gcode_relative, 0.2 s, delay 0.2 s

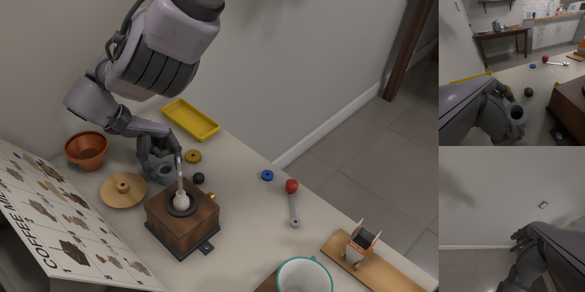R 487 -386 1169, 0 0 -100, 100 0 0, 96, tips 15 -12 123, 26 105 124, 5 106 125, -16 106 122, -40 102 103. L 237 411 786, -42 -20 -88, -55 83 7, 26, tips 15 -17 124, 23 -72 126, 5 -43 73, -11 -40 65, -27 -38 59. Base. Camera -375 383 1455, 70 -11 -70, -13 -99 2

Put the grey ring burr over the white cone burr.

T2 G91 G1 X-4.1 Y-0.5 Z20.4 A0.0 B0.0 C-1.0 S10.5
T2 M100 (middle) 0.0 -0.1 -2.8
T2 M100 (ring) 0.0 -0.1 -1.9
T2 M100 (little) -0.1 0.0 -1.7
